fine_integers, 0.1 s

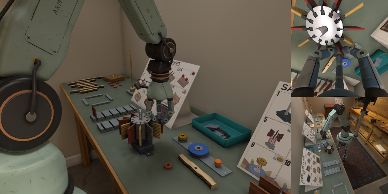R 342 -237 119, 3 3 -100, 57 -82 0, 13, tips 0 -14 146, 14 8 146, -13 7 146. Base. Camera -334 -258 455, 93 9 -34, 9 -100 -3
34244,-23738,11882,-29833,-9267,-608,1318,0,-1396,14628,1352,766,14629,-1265,659,14630,0,0,0

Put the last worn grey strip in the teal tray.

34244,-23738,11982,-29831,-9266,-607,1391,0,-1478,14650,1252,766,14629,-1305,696,14646,-18,-11,0
